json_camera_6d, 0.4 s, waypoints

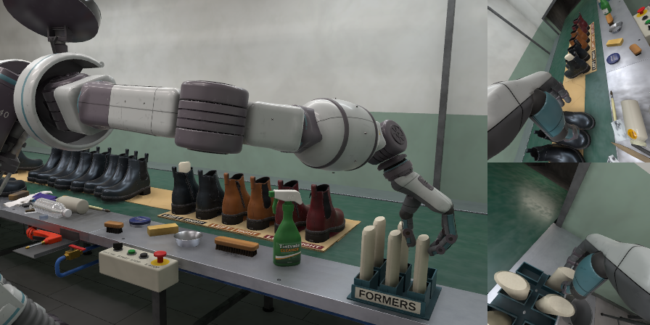R 413 183 997, -4 96 27, 85 17 -50, 28, tips 21 33 153, 30 81 155, 6 81 154. L -693 -115 1847, 1 91 42, -100 0 3, 60, tips 21 -17 153, 30 -98 155, 6 -98 154. Base. Camera 1253, 1 -99 -16
{"right": {"position": [0.413, 0.183, 0.997], "rotation": [0.528, -0.211, 0.823, 0.849, 0.172, -0.500], "gripper": 0.028, "thumb": [0.021, 0.033, 0.153], "index": [0.030, 0.081, 0.155], "middle": [0.006, 0.081, 0.154]}, "left": {"position": [-0.693, -0.115, 1.847], "rotation": [-0.028, 0.417, -0.909, -1.000, -0.002, 0.029], "gripper": 0.060, "thumb": [0.021, -0.017, 0.153], "index": [0.030, -0.098, 0.155], "middle": [0.006, -0.098, 0.154]}, "base": [0.000, 0.000, 0.000]}

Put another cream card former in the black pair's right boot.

{"right": {"position": [0.413, 0.183, 0.997], "rotation": [0.528, -0.212, 0.823, 0.849, 0.171, -0.500], "gripper": 0.018, "thumb": [0.022, 0.037, 0.152], "index": [0.030, 0.078, 0.154], "middle": [0.006, 0.078, 0.154]}, "left": {"position": [-0.693, -0.115, 1.847], "rotation": [-0.027, 0.416, -0.909, -1.000, -0.003, 0.029], "gripper": 0.060, "thumb": [0.021, -0.017, 0.153], "index": [0.030, -0.098, 0.155], "middle": [0.006, -0.098, 0.154]}, "base": [0.000, 0.000, 0.000]}
